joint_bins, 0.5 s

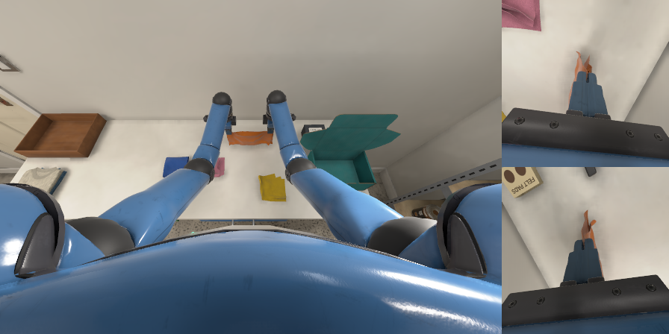R joints -11 39 62 -1 -95 -79, 668 -103 141, 11 0 -99, -99 0 -11, 2. L joints -10 38 61 -1 -93 -80, 669 117 131, 11 0 -99, 99 0 11, 2. Torso joints 756. Base. Head 0 63. Camera 94 0 842, 46 0 -89, 0 -100 0

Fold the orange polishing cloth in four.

126 107 148 125 140 130 0 126 107 148 125 140 130 0 128 128 128 128 128 128
